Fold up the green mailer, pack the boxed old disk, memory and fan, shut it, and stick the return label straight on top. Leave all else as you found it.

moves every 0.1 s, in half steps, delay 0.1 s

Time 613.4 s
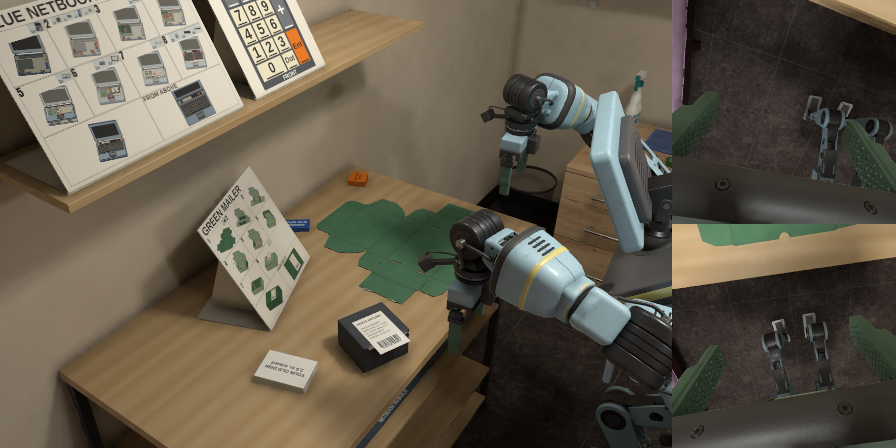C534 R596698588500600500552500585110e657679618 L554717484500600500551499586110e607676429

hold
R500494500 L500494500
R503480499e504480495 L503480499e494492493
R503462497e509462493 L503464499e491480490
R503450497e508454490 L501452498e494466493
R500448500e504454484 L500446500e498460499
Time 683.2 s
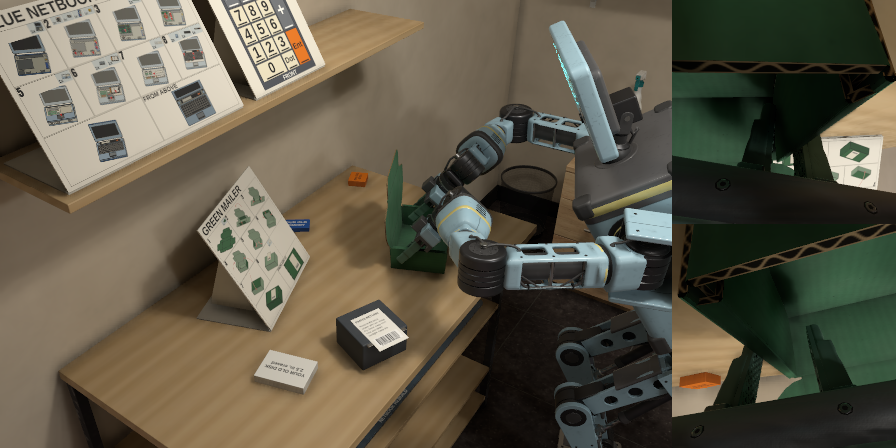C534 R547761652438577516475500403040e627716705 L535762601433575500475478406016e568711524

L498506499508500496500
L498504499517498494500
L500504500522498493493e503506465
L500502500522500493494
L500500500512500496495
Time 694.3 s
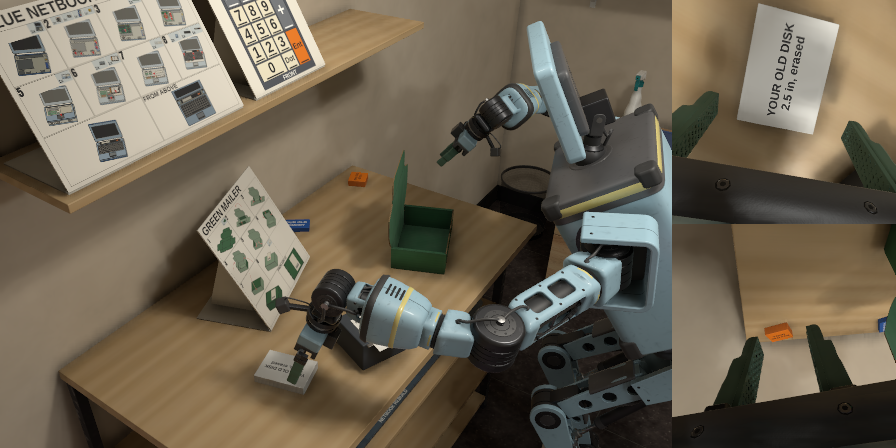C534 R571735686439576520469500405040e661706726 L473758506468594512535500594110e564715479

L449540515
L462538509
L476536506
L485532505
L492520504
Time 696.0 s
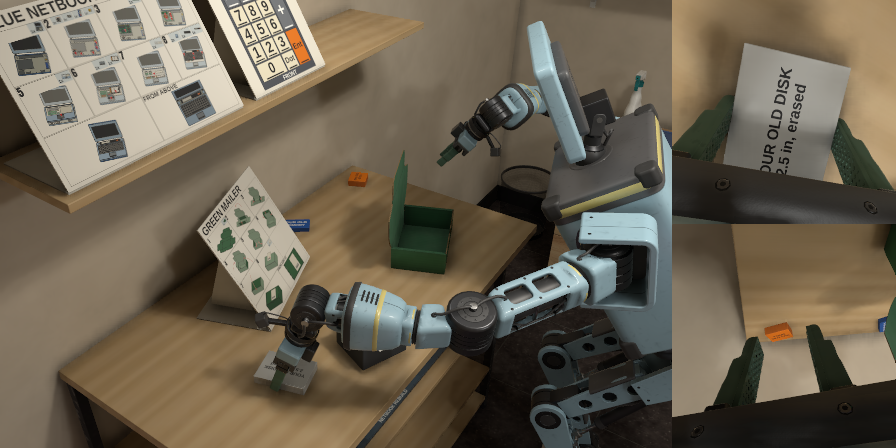C534 R571736686439577520469500405040e661706726 L463769509468594512534500594081e557719491

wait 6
L503466499
L503436499
L500448500
L499482502
hold
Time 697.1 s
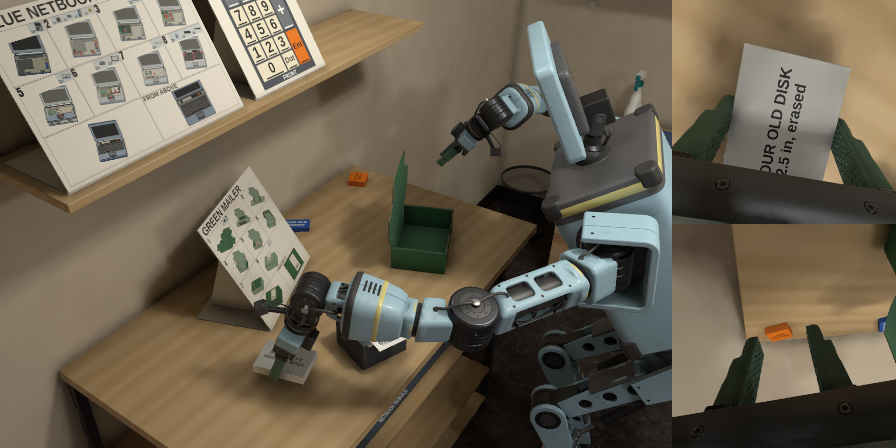C534 R571736686439576520469500405040e661706726 L464760509468594512534500594081e557715491

hold
hold
B497501499
B495503498
B495503498
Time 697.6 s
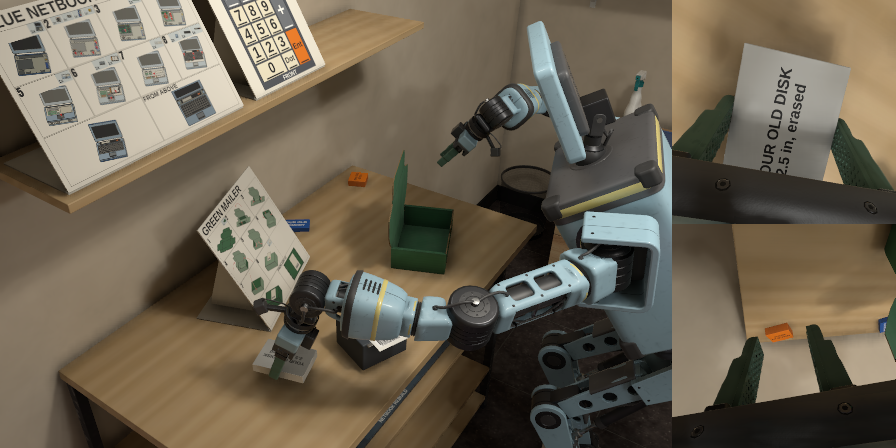C534 R571736686439577520468500405040e662706725 L464760509468594512534500594081e558715491

hold
hold
hold
hold
hold
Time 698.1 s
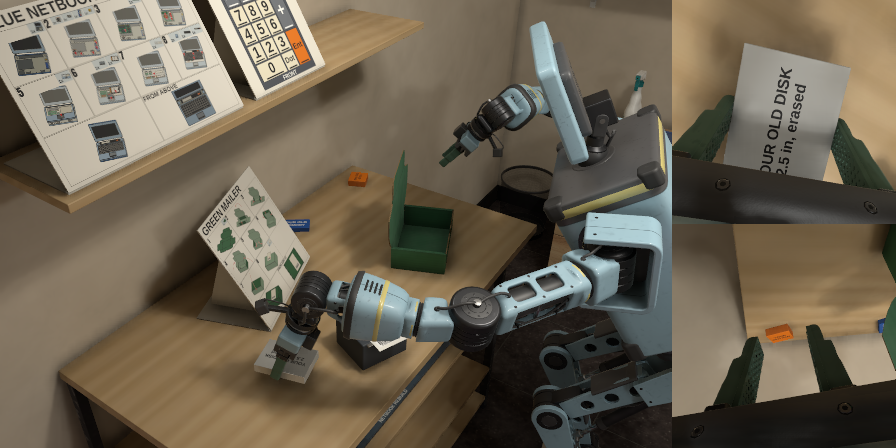C534 R572736685439577521468500405040e662706725 L464760508468594512535500594081e558715490

hold
hold
L524464526503502497500
L549430551507506494500
L570422558507506492500
L580434556505504491500
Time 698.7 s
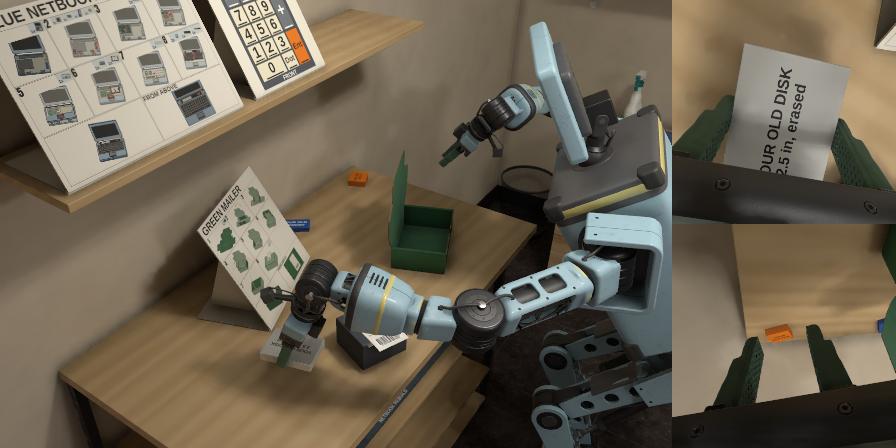C534 R572736685439577521468500405040e662706725 L471751515470594515537496593081e561713485

L589446553503504493500
L594456550503504493500e526490460
L600466553500502494500e524488464
L603474556500500496500
L600484559500500496500
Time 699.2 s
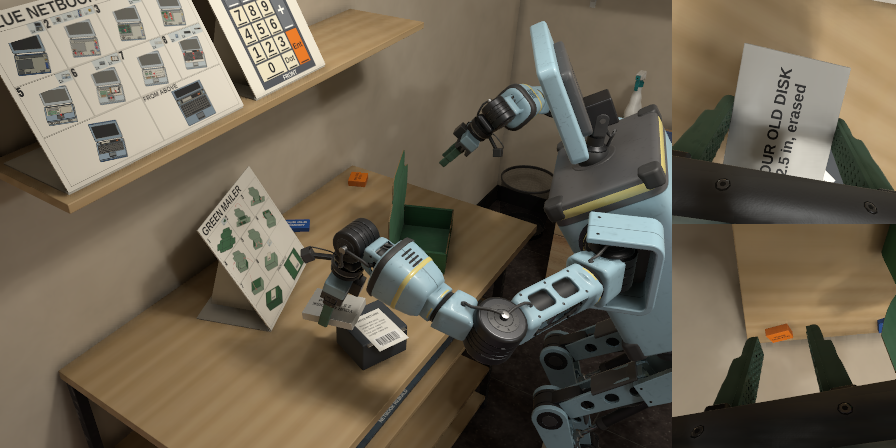C534 R572736685439577520468500405040e662706725 L496739530476595518539493592081e567710475

L597490560500500496500
L597496566499498497500
L594500569496498499500
L590504574498498499500e487494518
L586508577498498499500e478494530
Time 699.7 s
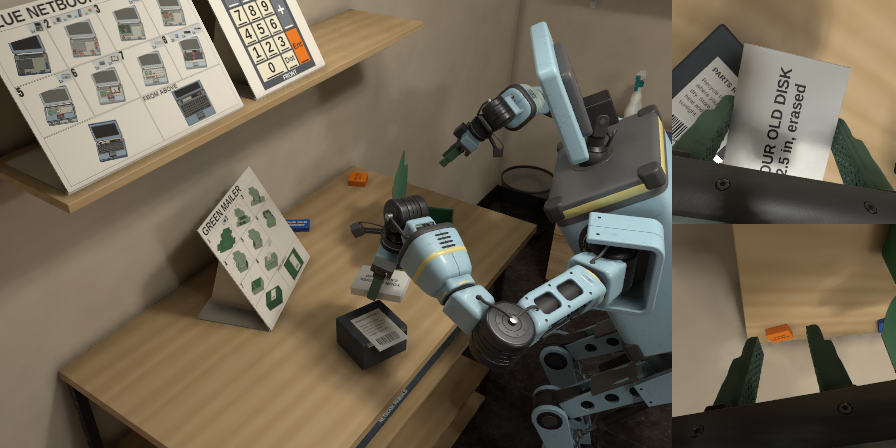C534 R572736685439577521468500405040e662706725 L521737548477596516538494592081e567710475

L583510580497496501500e470494544
L580510583497496501500
L574510588499496502500
L571514591499496502500
L563512594499496504500
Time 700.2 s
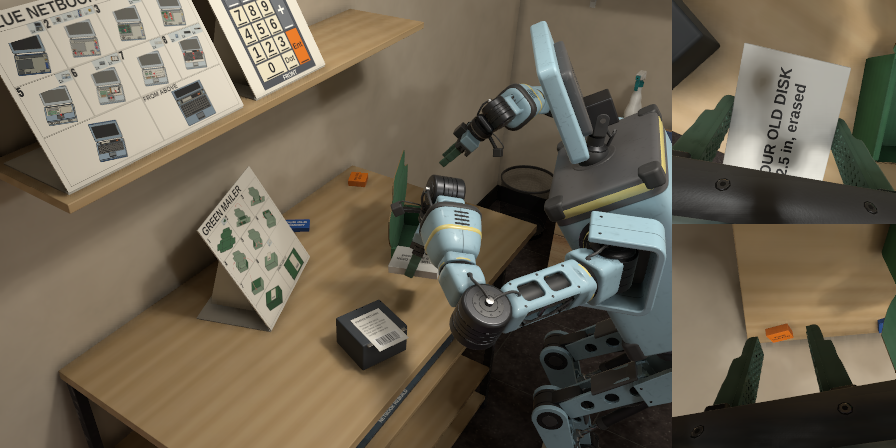C534 R572736685439577521468500405040e662706725 L543740570475596513534496594081e557710492

L557510598499496504500e466484607
L549510602499494504500e476462610
L543508606500494504500e483466613
L534506609500494504500e492480619
L524504612500494504500e501474616
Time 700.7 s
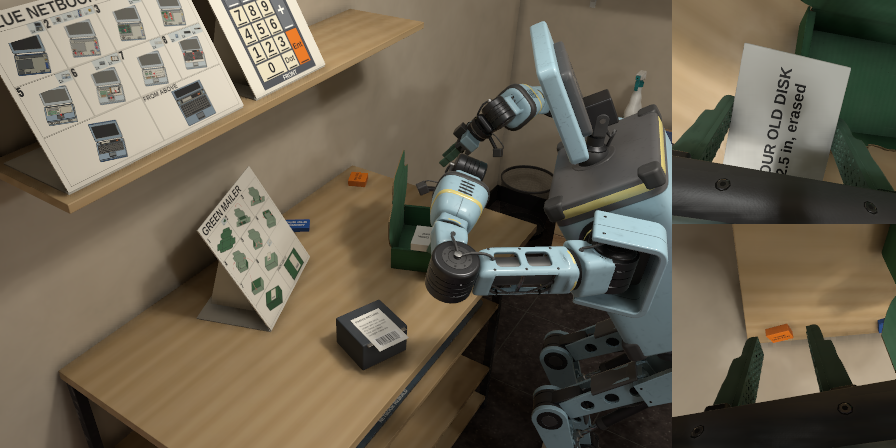C534 R572736685439577521468500405040e662706725 L557743598471595510529499596081e551704524

L511498613500494506500e513462614
L501494605502494507500e519474603
L499494566e514488561
L499498521
L498498499
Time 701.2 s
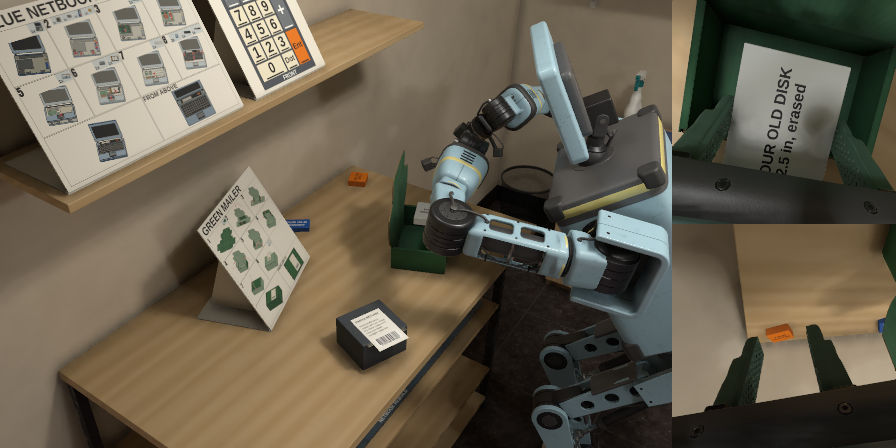C534 R572736685439577520468500405040e662706725 L559743622467594508524500597081e554698544

hold
hold
hold
L473516509500498500500
L453536517500496500500
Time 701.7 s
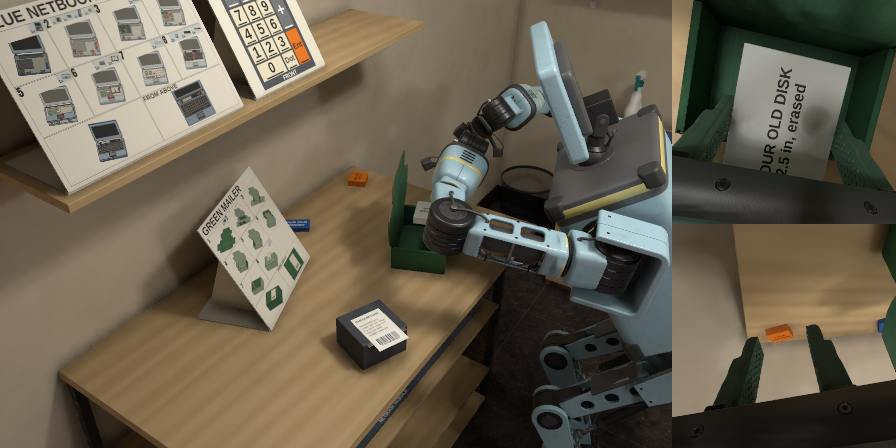C534 R572736685439577521468500405040e662706725 L558743622467594509525500597081e553699544

L460556515
L480566507500498500500
L495570502e497534501
L500566500e498530499
L500556500e499528497
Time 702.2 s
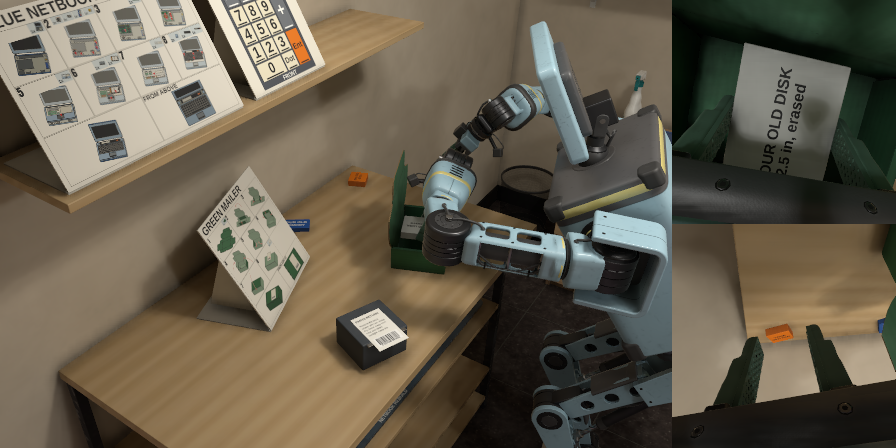C534 R572736685439577521468500405040e662706725 L551759625467594507522500598081e553708545

L500546500500500500521e500524500
L500524500
L500508500
hold
hold
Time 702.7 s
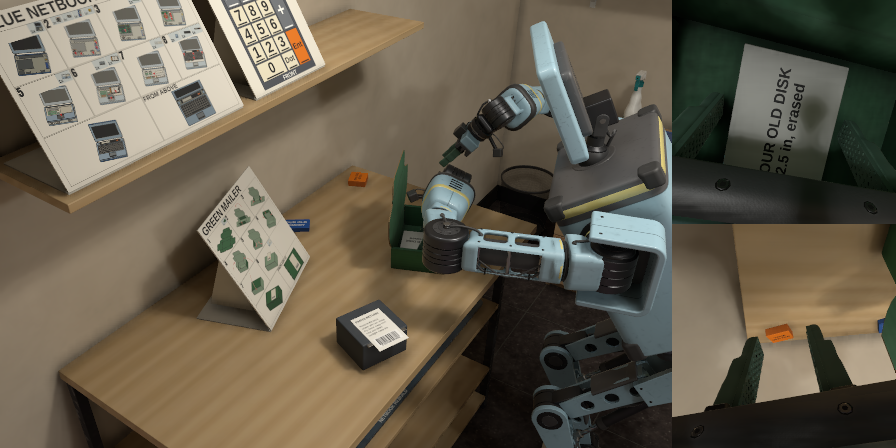C534 R572736685439577521468500405040e662706725 L551767625467594507522500598102e553711545

hold
L507458498
L512416496
L515398495e503444499
L512404490e503444493
L503422452501504503500e495458456
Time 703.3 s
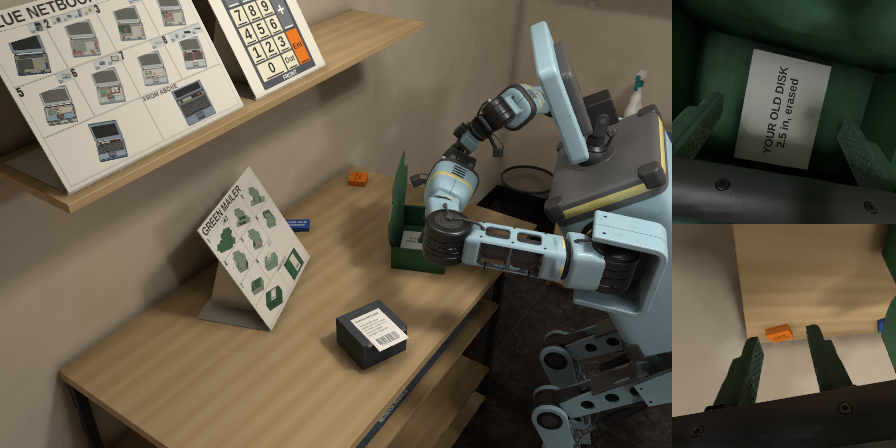C534 R572736685439577521468500405040e662706725 L553750624467594508522500597102e553701545

L491442411504508506500e487472410
L486450390505510508500e491480383
L486454390503510510500e498484380
L486452390502508511500e508484381
L488452391502508511500e518486379
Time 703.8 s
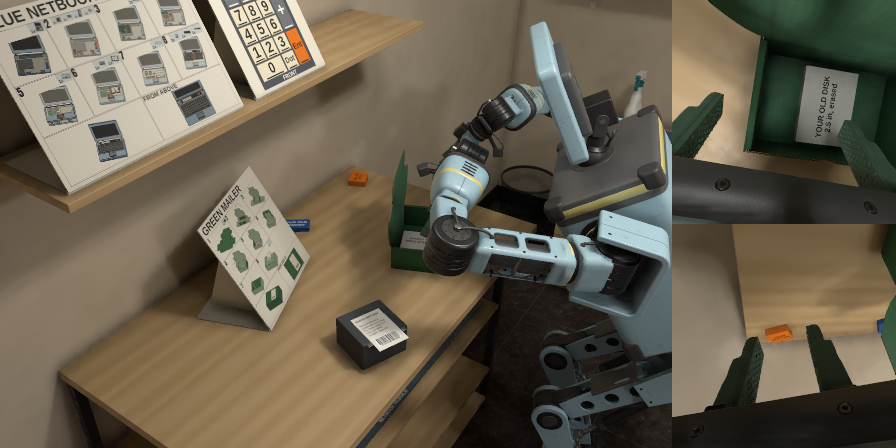C534 R572736685439577520468500405040e662706725 L551734599461591514530498595102e552695515

L487452388502508511500
L486456396500508511500
L492474437499504508500
L497492480
hold
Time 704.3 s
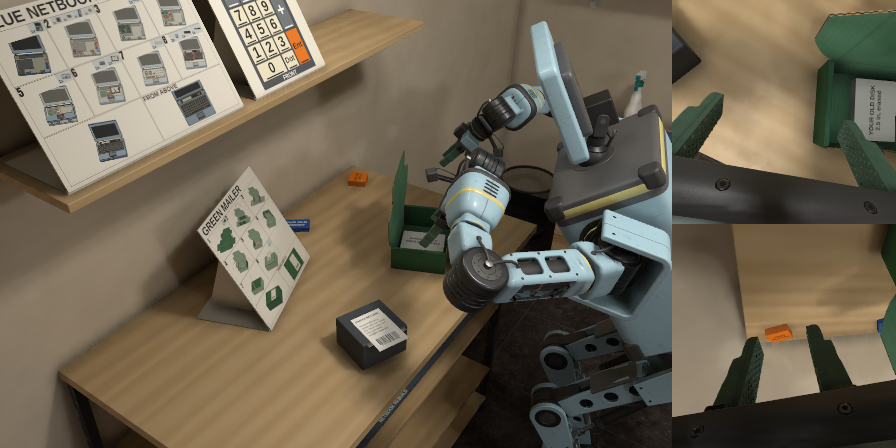C534 R572735685439576521468500405040e662706725 L548724576453586518536500593102e558694493

hold
hold
hold
B500501498
B499504492
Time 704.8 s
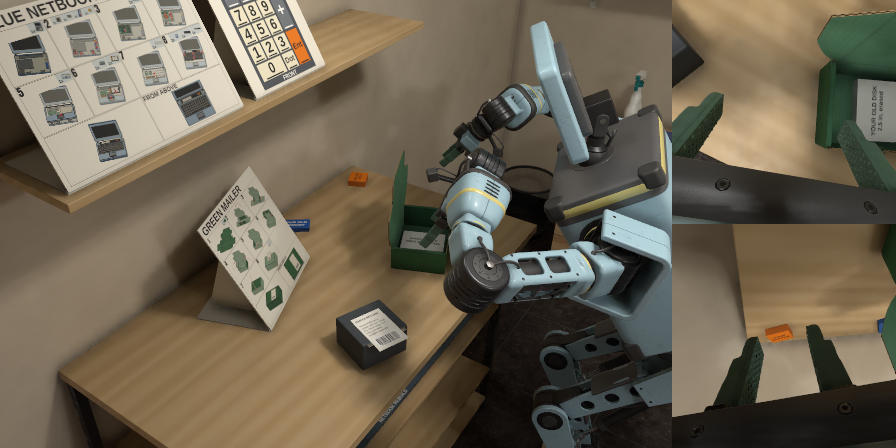C534 R572736685439577521468500405040e663706725 L548724576453587517535500594102e558694493

B498508482
B497513472
B496517463
B495521456
B494524448
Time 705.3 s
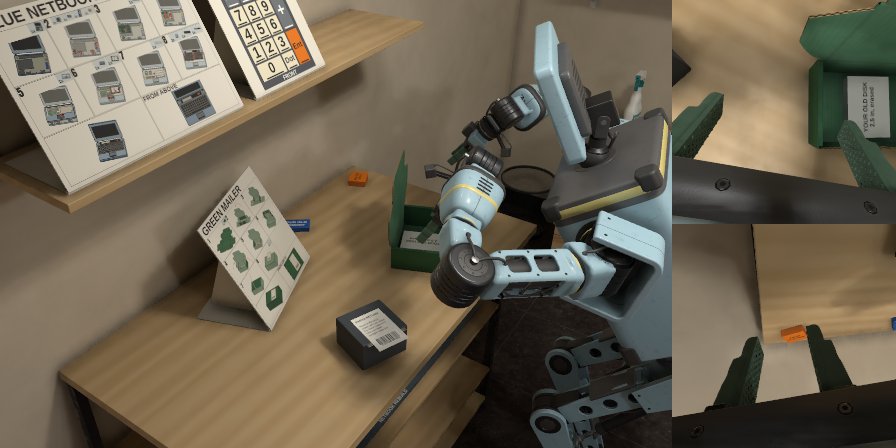C534 R582736688441577526459500409040e678706717 L548724582455587522544500590102e548694500

B494527441
B494530435
B493533429
B493536424
B493537422
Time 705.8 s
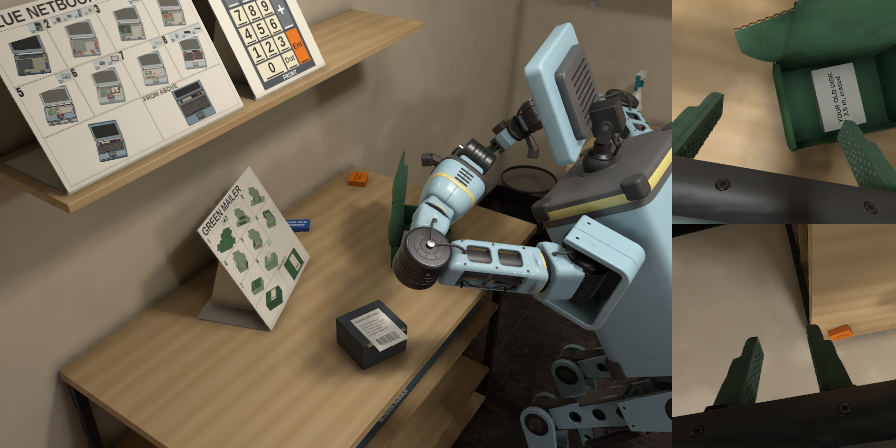C534 R608736691449576540438500421040e710706695 L549724596462587532564500577102e529694517

B493538419
B493537420
L500500500 B493537420
B493536421
B493535424
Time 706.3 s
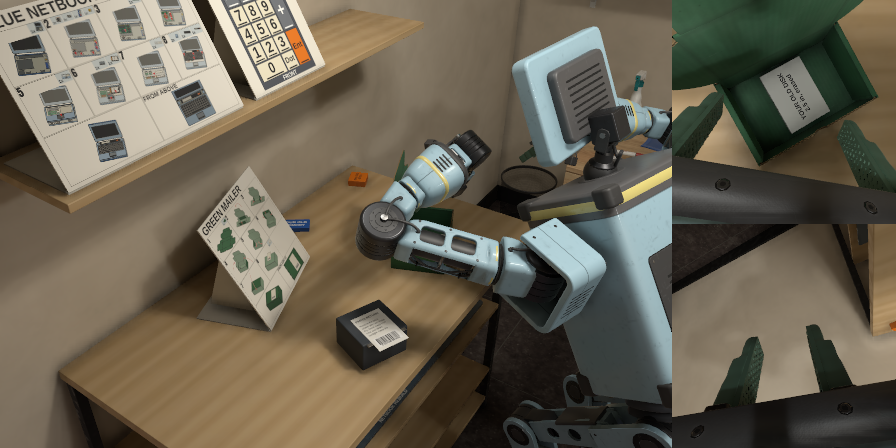C534 R641736686464576553418500443040e739706659 L556724613473587542584500554102e513694544

B493534426
B493532432
B494530437
B494527443
B495523451
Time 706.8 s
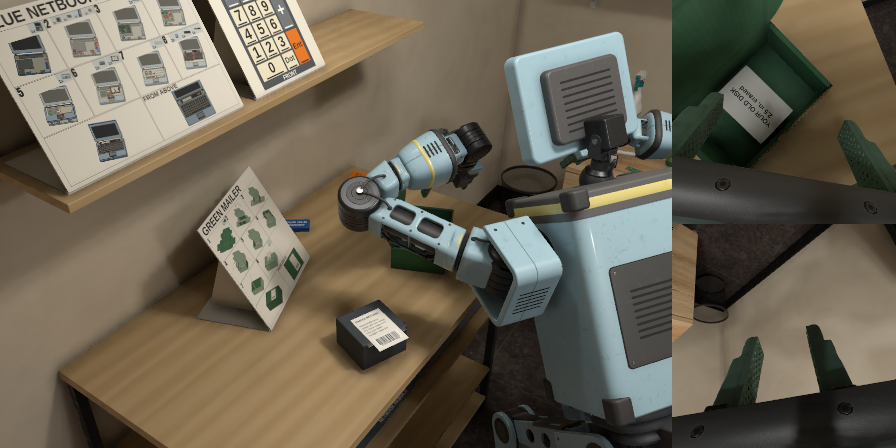C534 R666735674479576561406500467040e754706624 L565724625485587548595500530102e506694569

B495519459
B496515467
B497510476
B499506486
B500502494
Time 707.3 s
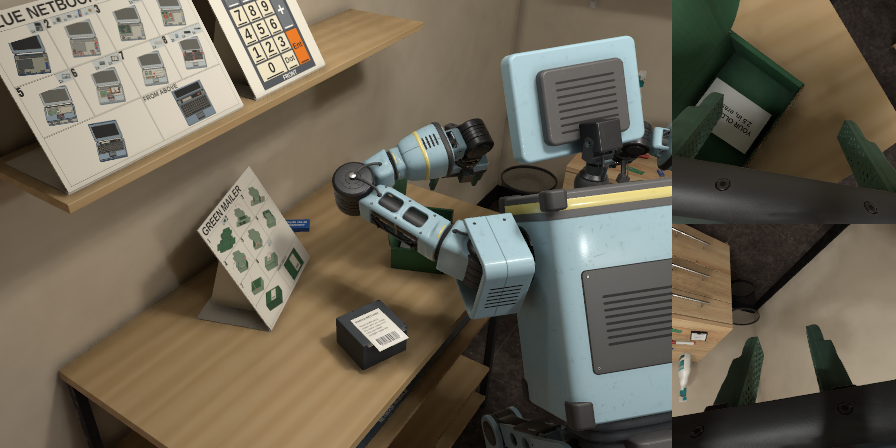C534 R677735665487576563402500479040e757706607 L571724630491587549599500517102e505694580

hold
hold
hold
hold
L482458519501490492497
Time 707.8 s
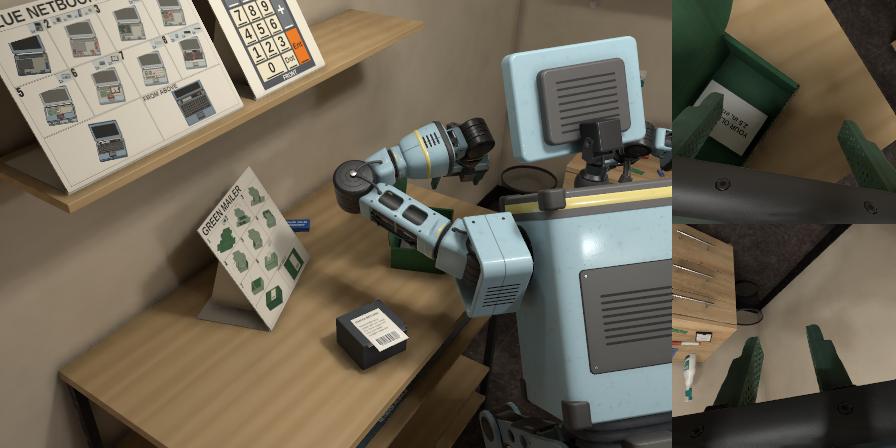C534 R678736665487577563402500480040e757706607 L572724631491587549599500517102e505694581

L463418535502480484494
L449402532501474479500
L442406523501470481497
L426416515499464480500e491474473
L411436509494458481497e485480467
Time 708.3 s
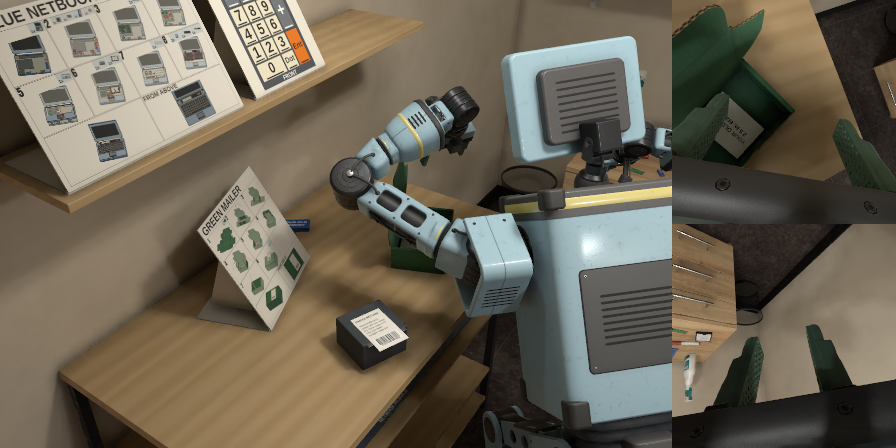C534 R678736665487577563402500480040e757706607 L560702638494587549592485537093e503688575

L397466508494456483500
L390496510492456486496
L389526512491456490500
L393546513489460494497
L401560514491464496500
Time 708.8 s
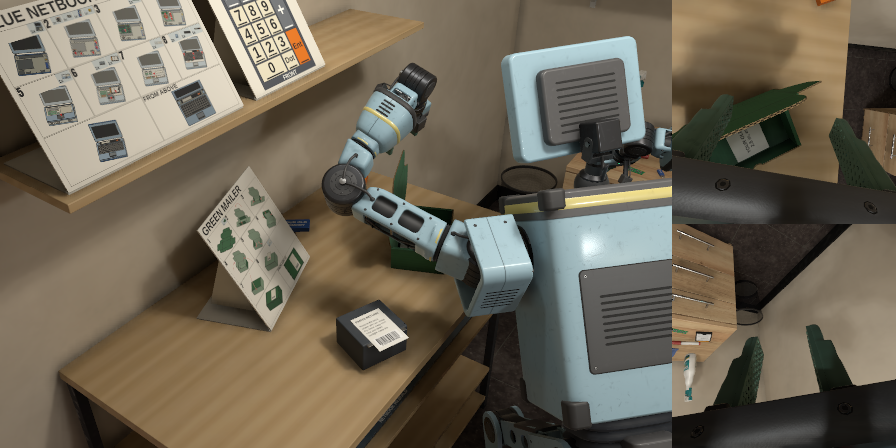C534 R678736665487577563402500480040e757706607 L531700640488592538566478572083e498692567

L406570516492466499497e486522482
L412574518491468501500
L414576519491468501497
L418580518492470504500
L418584518492472505500
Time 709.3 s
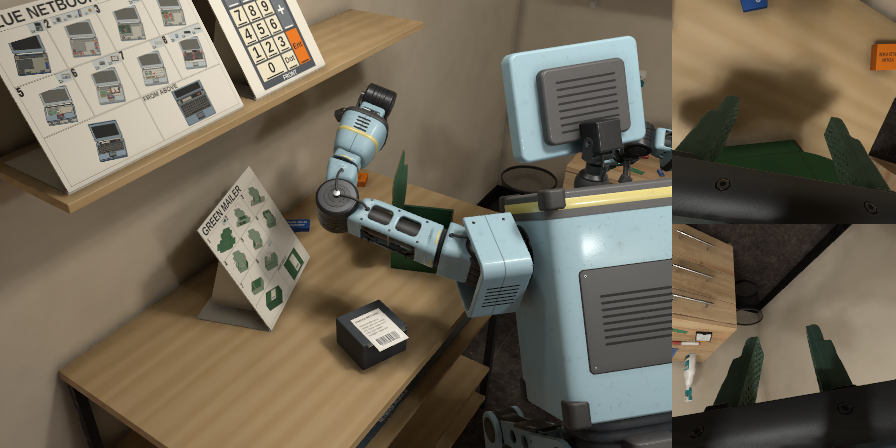C534 R678736665487577563402500480040e757706607 L506719645479595525540485590077e495699565

L422584520492472504500
L425586519492472504500
L426588519492474505500e507522520
L428588520491474507497e513516528
L429588518490472509500
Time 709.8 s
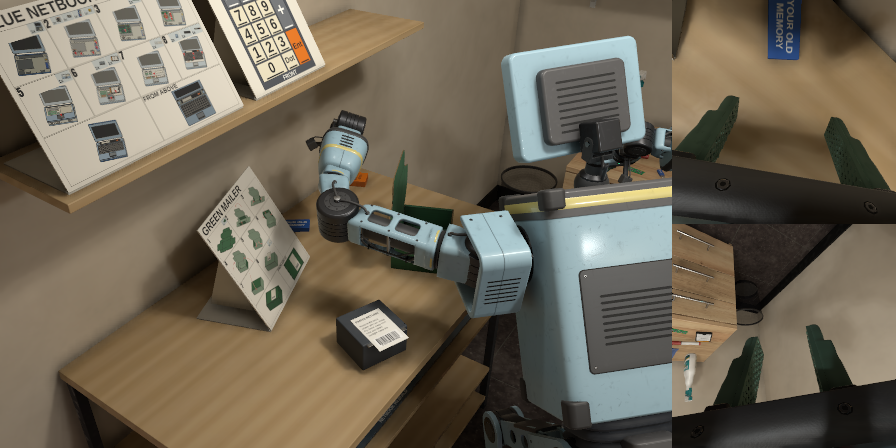C534 R678736665487577563402500480040e757706607 L485743650471595510516495599077e496705570

L434582516493474508500
L460552510496484505500
L488516504
hold
hold
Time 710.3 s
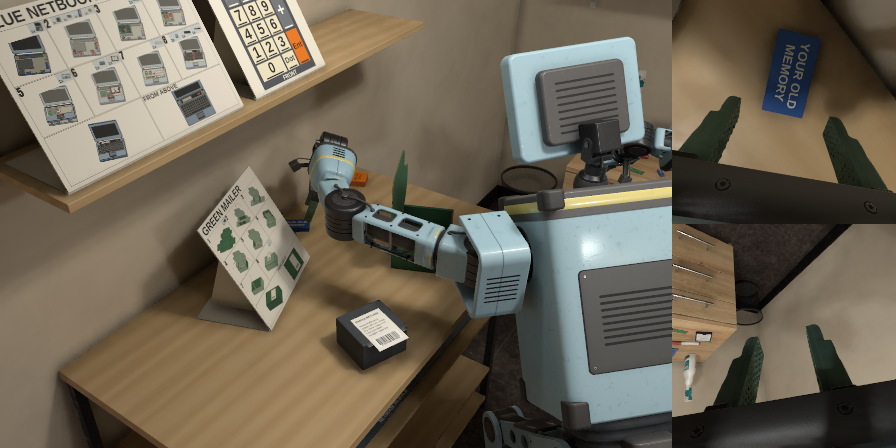C534 R678736665487577563402500480040e757706607 L473757652466594500500500600074e499709575

hold
hold
L501500503
hold
hold
hold
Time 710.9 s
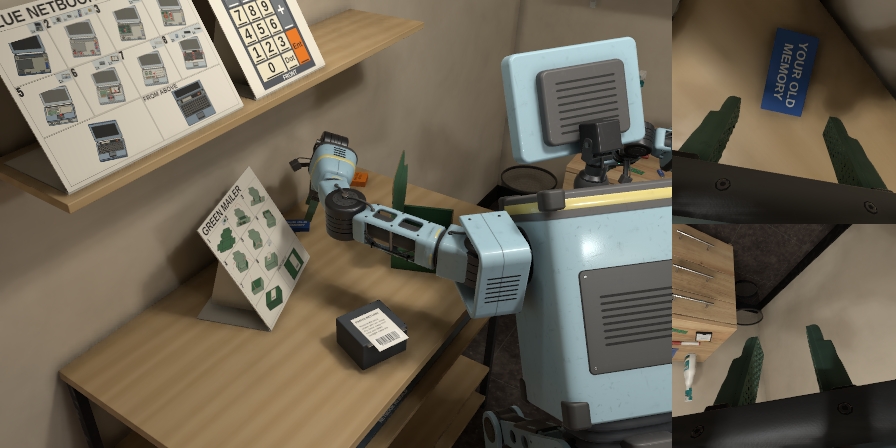C534 R678736665487577563402500480040e757706607 L473757652466594500501500600074e500709575

L474516501
L449534500500502500500
L445542499
L460540500
L474536501
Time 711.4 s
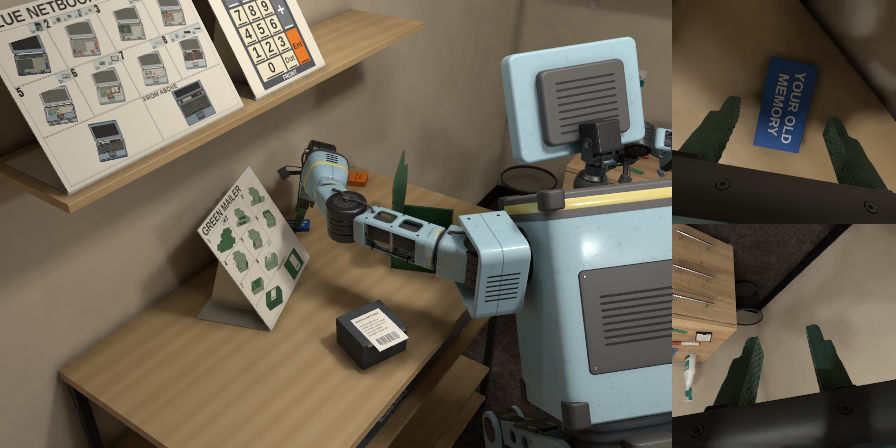C534 R678736665487577563402500480040e757706607 L463765652466594500502500600074e501713577

L485532501
L493520502
hold
hold
L498504499500500500460
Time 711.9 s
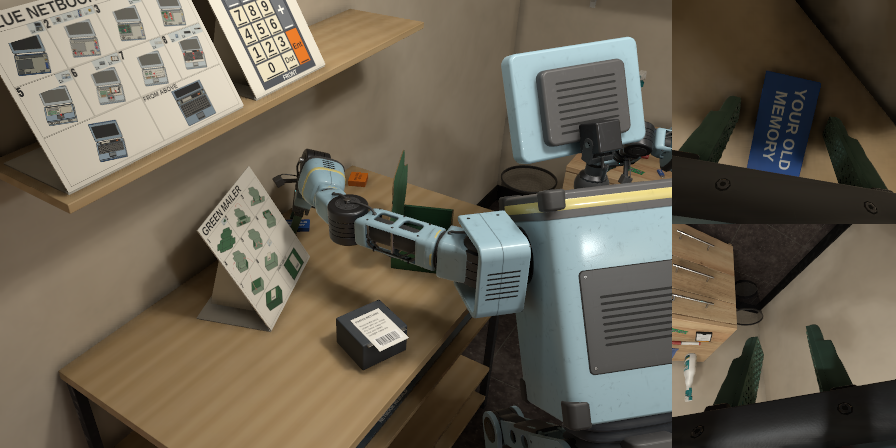C534 R678736665487576563402500480040e757706607 L461769652466594501502500600074e501714578

L498504499500500500460
L500504500500500500460
L499504502500500500460
L501504503500500500460
L501504503500500500490
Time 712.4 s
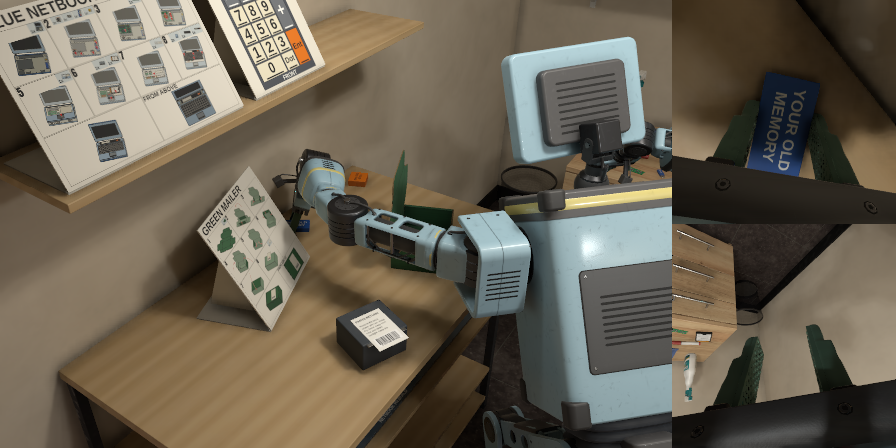C534 R678736665487577563402500480040e757706607 L461769652466594501502500600043e501714577

L499504502500500500490
L499504502500500500490
hold
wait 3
L500470500
L505438498500504500500
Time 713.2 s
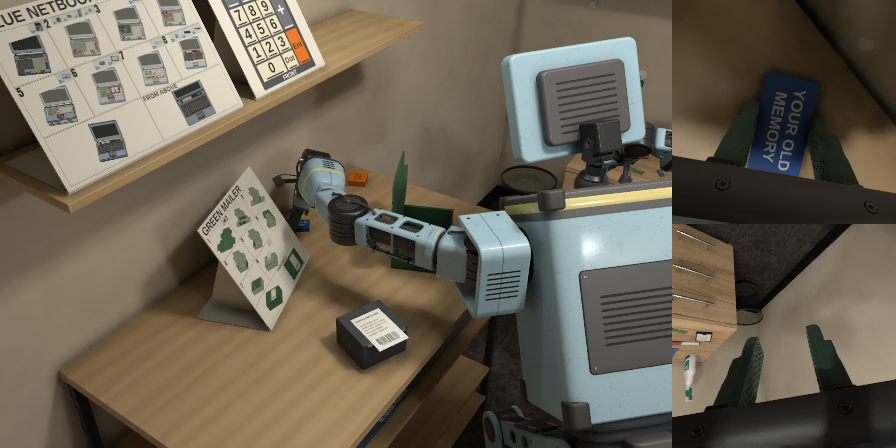C534 R678736665487577563402500480040e757706607 L461767652466594501502500600043e501714578

L527428478498516493500e477466464
L552440458499528487500e463472435
L565448447497536484500
L567448446497540486500
L567448448496540488500
